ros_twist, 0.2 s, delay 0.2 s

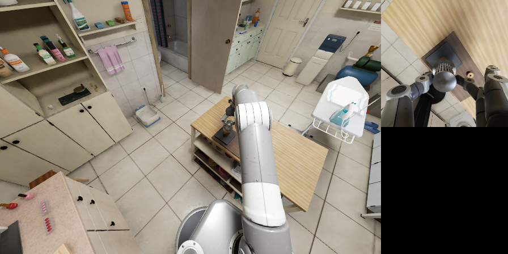R 679 343 196, 1 -1 -100, 67 -74 1, 45, tips 0 -35 176, 30 103 173, 0 33 177, -30 96 176. Base. Camera 0 202 941, 49 37 -78, 60 -80 0

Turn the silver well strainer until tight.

twist: {linear: {x: 0.000, y: 0.001, z: -0.002}, angular: {x: 0.01, y: 0.01, z: -2.08}}
gripper: {position: 0.030}
thumb: {thumb_x: 0.000, thumb_y: 0.000, thumb_z: 0.000}
index: {index_x: 0.000, index_y: 0.000, index_z: 0.000}
middle: {middle_x: 0.000, middle_y: 0.000, middle_z: 0.000}
ring: {ring_x: 0.000, ring_y: 0.000, ring_z: 0.000}
cmd_vel: {linear: {x: 0.000, y: 0.000}, angular: {z: 0.00}}
